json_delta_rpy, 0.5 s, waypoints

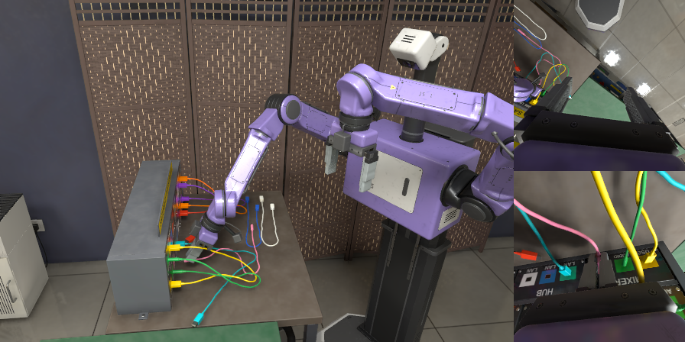R 662 -269 61, 44 -25 -86, 49 87 1, 8. L 417 75 409, 0 0 -100, 0 100 0, 94. Camera 1051 575 821, -53 -71 -46, -81 59 1

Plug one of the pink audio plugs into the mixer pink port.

{"right": {"position": {"x": 3.8, "y": -3.1, "z": -0.4}, "rotation": {"roll": 1.4, "pitch": 2.2, "yaw": 0.5}, "grip": 0.00}, "left": {"position": {"x": 0.5, "y": 0.0, "z": -0.2}}}
